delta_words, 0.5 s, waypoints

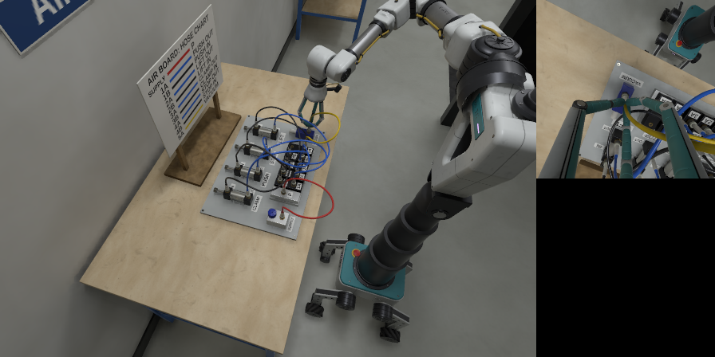R 164 895 873, -2 100 1, -38 0 -92, 1, tips 0 -7 198, 5 4 198, -5 5 199. Base. Camera 1841, 0 83 56, 100 1 0

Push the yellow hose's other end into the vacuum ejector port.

R right 4 down 5 tipright 1 open 13t500510496i486491493m515489492 B500500500
